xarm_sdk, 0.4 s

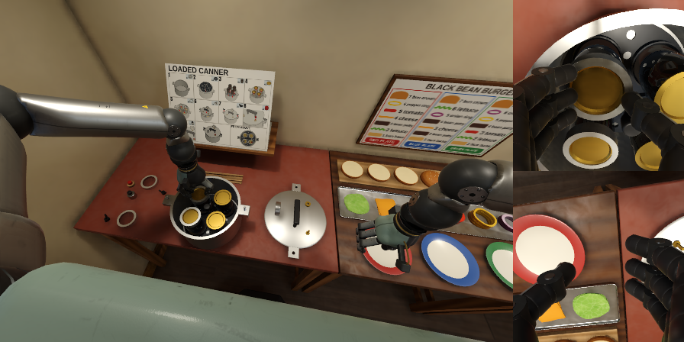R 354 -296 1010, 1 1 -100, 6 100 1, 45, tips 0 -30 145, 23 32 147, 0 32 147, -23 33 147. L 473 288 953, -1 2 -100, 2 -100 -2, 40, tips 0 31 145, 23 -28 147, 0 -27 147, -23 -28 147. Base. Camera 128 12 1590, 59 10 -80, 16 -99 0
right.set_servo_cartesian([354.1, -296.1, 1009.6, 179.7, 0.6, 176.7])
right.set_gripper_position(305)
right.move_thumb(0.0, -30.5, 145.3)
right.move_index(23.0, 32.5, 146.9)
right.move_middle(0.0, 32.5, 147.0)
right.move_ring(-23.0, 32.5, 146.7)
left.set_servo_cartesian([473.4, 288.1, 953.4, -178.7, 0.4, 1.0])
left.set_gripper_position(267)
left.move_thumb(0.0, 30.6, 145.3)
left.move_index(23.0, -27.6, 147.1)
left.move_middle(0.0, -26.8, 146.8)
left.move_ring(-23.0, -27.5, 146.6)
base.move(0.0, 0.0, 0.0)

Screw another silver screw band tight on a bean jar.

right.set_servo_cartesian([353.8, -296.9, 1008.8, 179.7, 0.6, 176.7])
right.set_gripper_position(306)
right.move_thumb(0.0, -30.5, 145.2)
right.move_index(23.0, 32.7, 147.1)
right.move_middle(0.0, 32.2, 146.2)
right.move_ring(-23.0, 33.2, 147.0)
left.set_servo_cartesian([471.2, 289.6, 937.3, -178.6, 0.4, 9.0])
left.set_gripper_position(255)
left.move_thumb(0.0, 28.9, 144.8)
left.move_index(23.0, -28.1, 147.1)
left.move_middle(0.0, -27.0, 146.9)
left.move_ring(-23.0, -27.8, 147.0)
base.move(0.1, -0.1, 0.0)
